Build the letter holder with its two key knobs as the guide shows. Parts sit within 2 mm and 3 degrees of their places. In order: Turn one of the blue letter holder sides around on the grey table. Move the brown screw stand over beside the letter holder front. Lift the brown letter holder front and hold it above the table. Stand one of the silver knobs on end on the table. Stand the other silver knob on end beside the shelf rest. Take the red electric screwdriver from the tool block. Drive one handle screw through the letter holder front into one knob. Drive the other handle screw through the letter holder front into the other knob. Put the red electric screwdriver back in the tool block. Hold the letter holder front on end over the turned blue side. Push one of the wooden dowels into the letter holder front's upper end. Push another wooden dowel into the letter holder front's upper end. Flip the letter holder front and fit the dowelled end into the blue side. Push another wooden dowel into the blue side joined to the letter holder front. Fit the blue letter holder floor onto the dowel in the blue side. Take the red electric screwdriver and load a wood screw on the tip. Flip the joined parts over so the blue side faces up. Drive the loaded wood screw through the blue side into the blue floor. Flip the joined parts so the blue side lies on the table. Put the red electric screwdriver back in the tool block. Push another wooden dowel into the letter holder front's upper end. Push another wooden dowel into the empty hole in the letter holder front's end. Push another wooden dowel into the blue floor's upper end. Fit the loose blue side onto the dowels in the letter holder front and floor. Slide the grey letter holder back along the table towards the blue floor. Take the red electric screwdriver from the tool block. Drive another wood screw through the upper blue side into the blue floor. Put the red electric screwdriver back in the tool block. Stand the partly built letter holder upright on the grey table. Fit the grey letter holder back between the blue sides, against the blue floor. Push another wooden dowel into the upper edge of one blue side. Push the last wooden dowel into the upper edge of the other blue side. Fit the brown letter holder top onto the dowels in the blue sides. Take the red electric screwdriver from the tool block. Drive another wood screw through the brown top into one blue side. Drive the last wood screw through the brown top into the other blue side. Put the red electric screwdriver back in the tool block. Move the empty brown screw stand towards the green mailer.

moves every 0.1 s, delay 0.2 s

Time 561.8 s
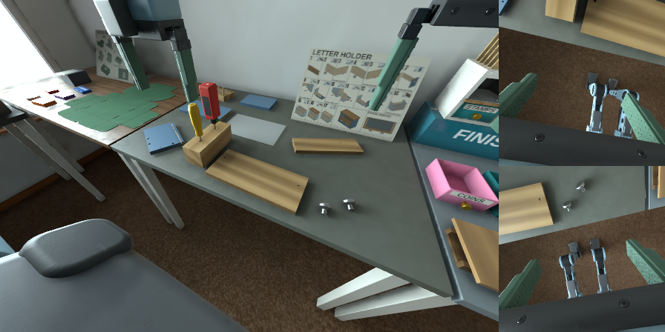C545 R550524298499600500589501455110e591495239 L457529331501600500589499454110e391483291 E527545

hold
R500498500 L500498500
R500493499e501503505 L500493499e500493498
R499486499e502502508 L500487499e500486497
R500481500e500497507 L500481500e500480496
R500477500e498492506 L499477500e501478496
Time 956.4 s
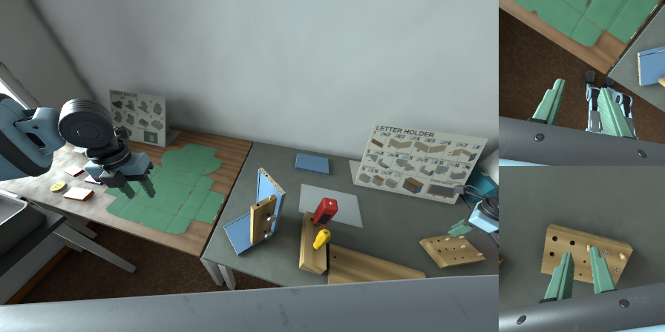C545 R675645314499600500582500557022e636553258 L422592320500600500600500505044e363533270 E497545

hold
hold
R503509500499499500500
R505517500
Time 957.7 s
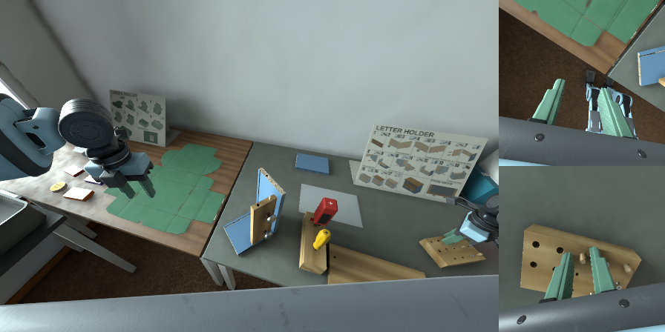C545 R678656313500600500582500558022e632562265 L422592320500600500600500505044e363533270 E497545

hold
hold
hold
R500487500
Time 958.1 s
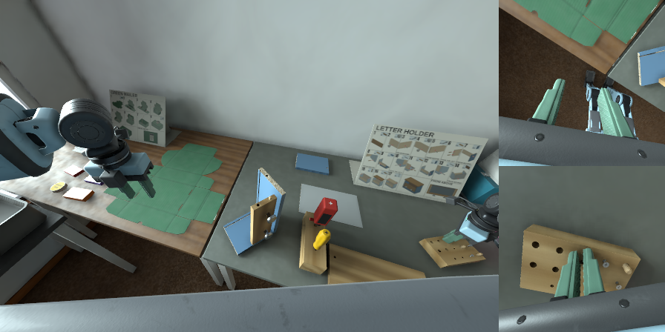C545 R678656313501600500582500558006e632562265 L422592320500600500600500505044e363533270 E497545

R500473500
R497463502
R493458505
R489454509
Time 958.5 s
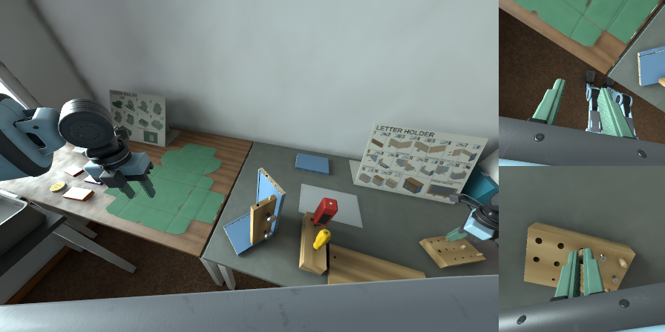C545 R678649313501600500582500558006e635555260 L422592320500600500600500505044e363533270 E497545

R486452511
R484451512
R484450513
R485451513
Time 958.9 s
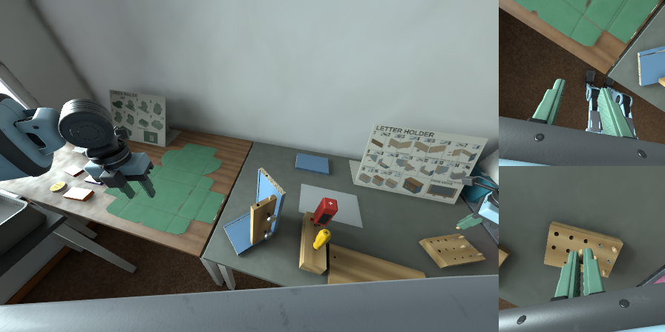C545 R673628317501600500582499558006e638548252 L422592320500600500600500505044e363533270 E497545

R485451513
R485452512
R484452512e499488506
R484451513500500500500e497486508
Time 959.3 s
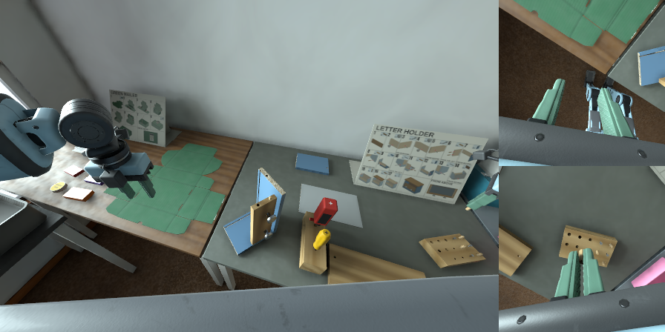C545 R666607323501600500582499558006e639544251 L422592320500600500600500505044e363533270 E497545

R484450513
R484452512
R484452513
R481453513
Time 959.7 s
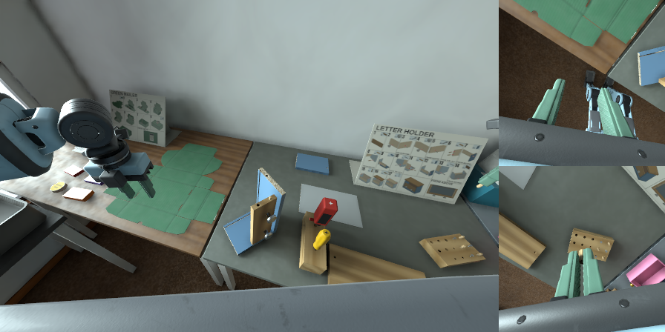C545 R660588327501600500582499558006e638540254 L422592320500600500600500505044e363533270 E497545

R475456512
R466463510
R458471508e495487506
R453482505e496490504
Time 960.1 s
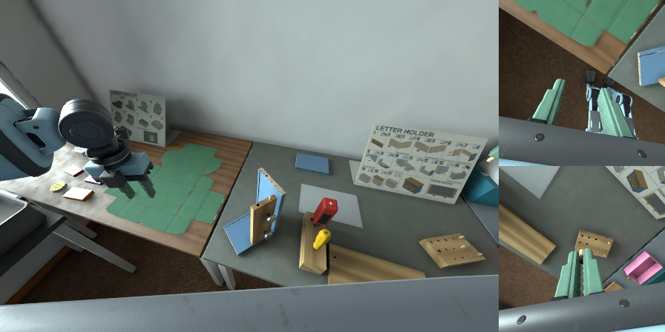C545 R651568333501600500582499558006e635534261 L422592320500600500600500505044e363533270 E497545

R450490503e497494504
R447495501
R447501501
R447501501
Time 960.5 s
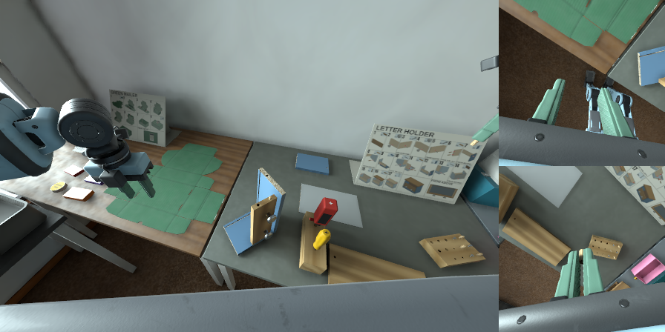C545 R629558336501600500582499558006e632529264 L422592320500600500600500505044e363533271 E497545

R447501501
R447501500500500501500e492491512
R446500500
R447500500
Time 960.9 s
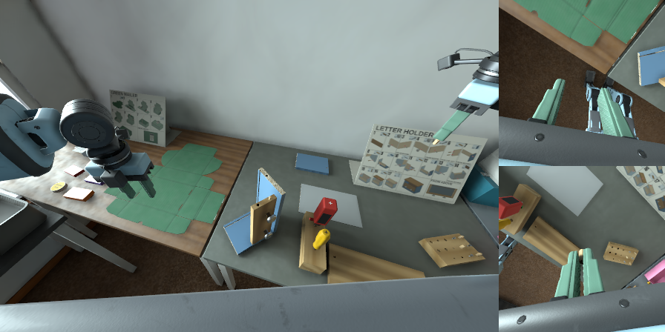C545 R608559336501600500582499558006e631529268 L422593320500600500600500505044e363533270 E497545

R447500501500500501500
R447500501
R447500500e481489521
R447500500e479488521
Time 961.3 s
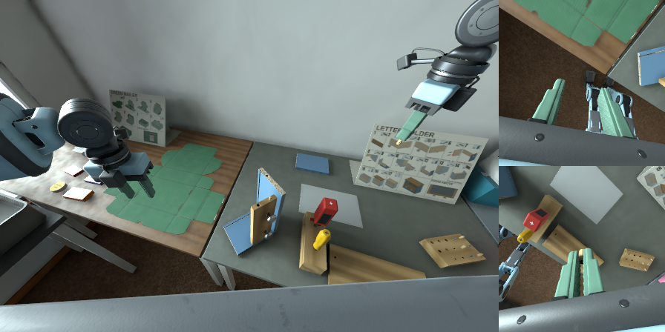C545 R582558336501600500582499558006e623523277 L422592320500600500600500505044e363533270 E497545

R447500501e476488522
R447501500e473489523
R447500500e470489523
R447503499e470492522
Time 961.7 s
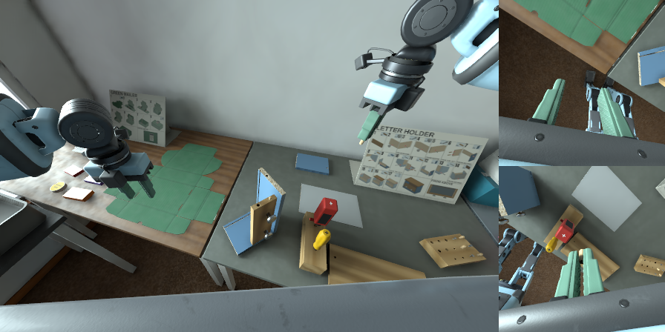C545 R559558337501600500582499558006e613518287 L422592320500600500600500505044e363533270 E497545

R448506497e469494521
R450511492e472495517
R452517487e473498516
R457524482e477502514
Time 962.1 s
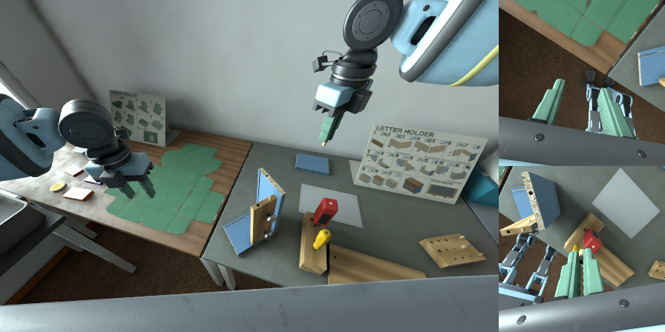C545 R539560336501600500582499558006e602515294 L422592320500600500600500505044e363533270 E497545

R462529479500500501500e479506513
R467531477e482507511
R470536475e481509512
R471536474
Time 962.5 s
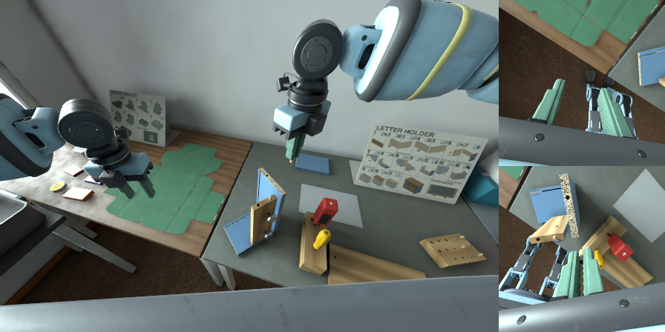C545 R518571328500600501582499558006e589517302 L422592320500600500600500505044e363533270 E497545

R472534475
R479530481
R487526488
R495514495
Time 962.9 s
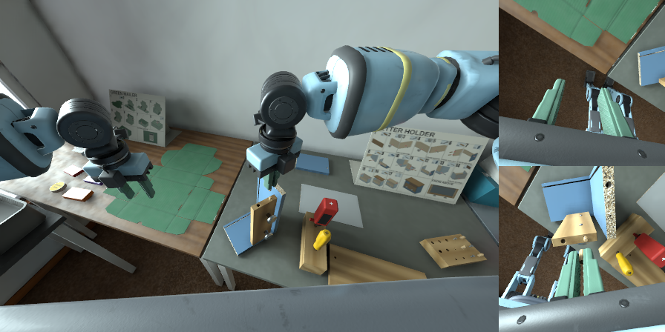C545 R506586317500600500582499558006e580521307 L422592319500600500600500505044e363533270 E497545

R499504499
hold
hold
R500500501
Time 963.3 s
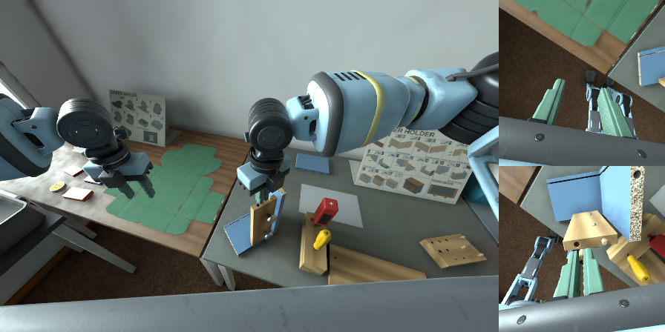C545 R504591315500600501582500558006e579523308 L422592319500600500600500505044e363533270 E497545

R499502501
R497504501
R496504501
R496504501
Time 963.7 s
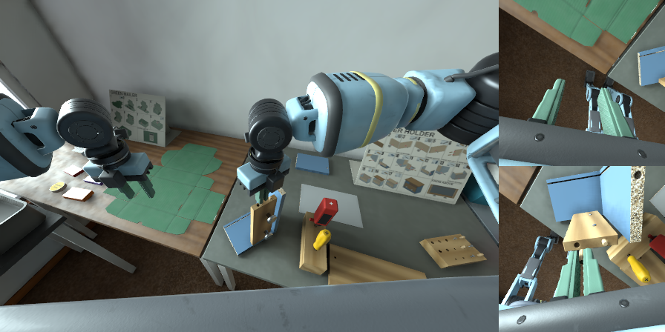C545 R503592315500600500582500558006e578523308 L422592319500600500600500505044e363533270 E497545

R496504501
R497505500
R499506500
R500505500
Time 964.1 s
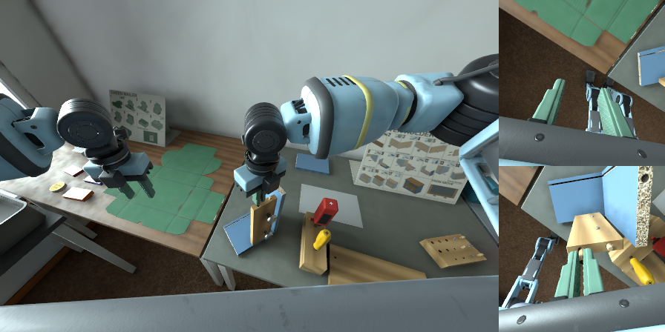C545 R502593315500600500582500558006e577524309 L422592319500600500600500505044e363533270 E497545

R501503500
hold
hold
hold
R500504500
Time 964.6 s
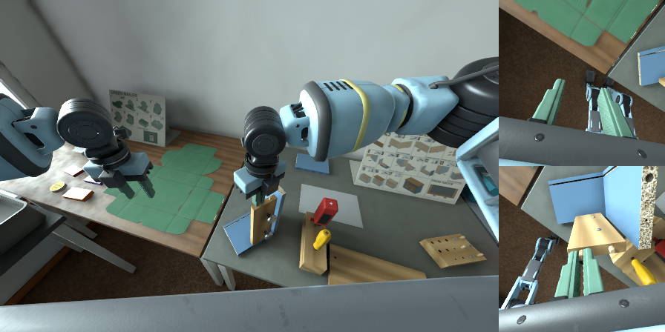C545 R501595315500600500582500558006e577525309 L422592319500600500600500505044e363533270 E497545

R500506500
R500508501e499501500
R501509500e499501500
R501508500
R501506500
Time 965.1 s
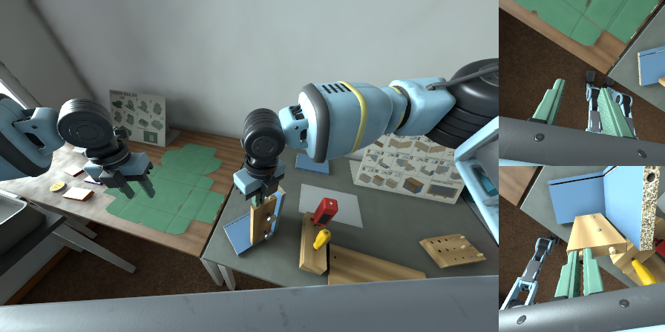C545 R501597316500600500582500558006e576525309 L422592320500600500600500505044e363533270 E497545

R501502500
R501500500500500500510
R500500501500500500509
hold
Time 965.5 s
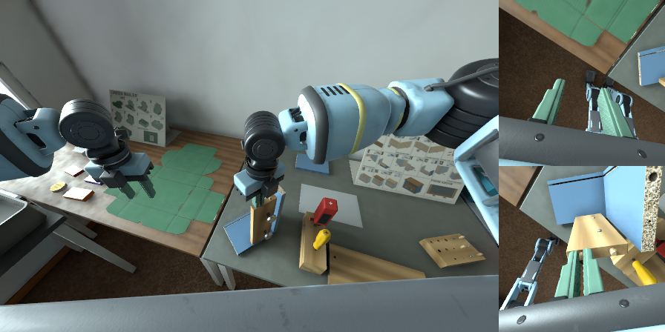C545 R501597315500600501582500558006e576526309 L422592320500600500600500505044e363533270 E497545

R500499500
hold
R500493500
R500487500
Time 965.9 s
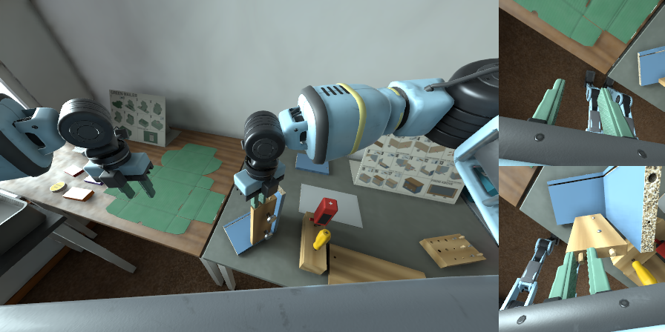C545 R501597316500600501582500558015e576526309 L422592320500600500600500505044e363533270 E497545

R501488499
R502493498
R502497499
hold
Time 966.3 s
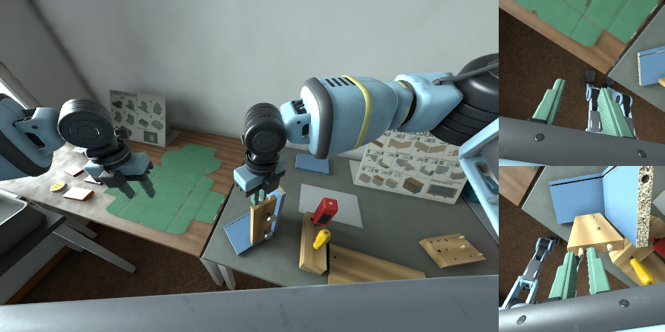C545 R502593315500600501582500558015e577524309 L422592320500600500600500505044e363533270 E497545

R500500500
R500500500500500500485
hold
hold
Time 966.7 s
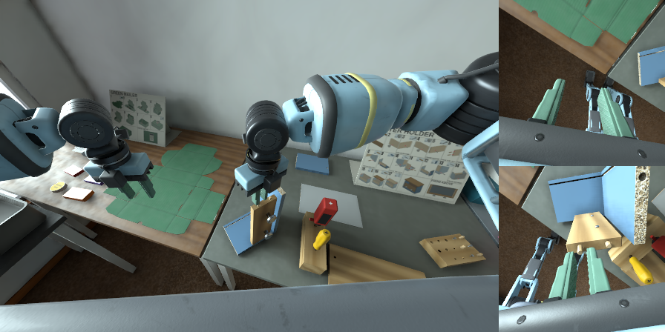C545 R502592315500600501582500558015e577523308 L422592320500600500600500505044e363533270 E497545

hold
R500501500
R500504500
R500508500
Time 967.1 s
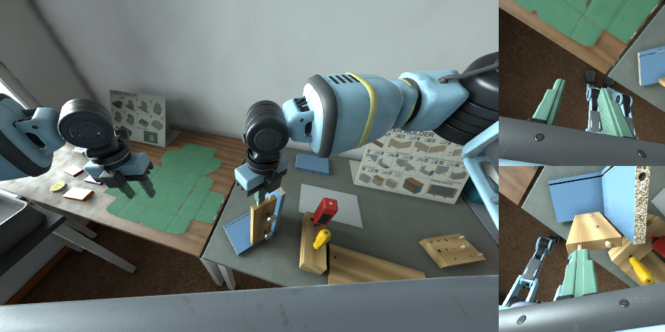C545 R502592315500600501582500558000e577523308 L422592320500600500600500505044e363533270 E497545

R500510500
R500510500
R500512499
R500516500
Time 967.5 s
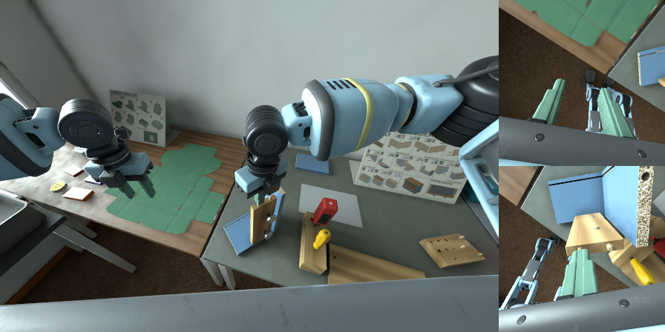C545 R502594315499600501582500558000e577525309 L422592320500600500600500505044e363533270 E497545

R501518500499500499500
R502518499
R502516499
hold
